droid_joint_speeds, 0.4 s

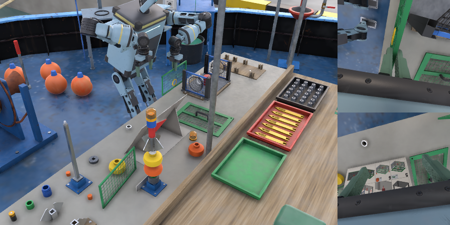R joints 5 122 19 131 -64 72 -134, 339 -333 349, 0 0 -100, 0 100 0, 110. L joints 114 19 -107 127 85 -75 18, 302 43 195, 0 0 -100, 100 0 0, 7. Torso joints 466. Base. Camera 1522 -1695 1300, -48 66 -58, 81 59 0

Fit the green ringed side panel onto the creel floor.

[0.00, 0.00, 0.00, 0.00, 0.00, 0.00, 0.00, 0.00, 0.39, 0.32, 0.38, 0.13, 0.61, -0.24, -0.25, 1.00, 0.000, 0.000, 0.000, 0.000]
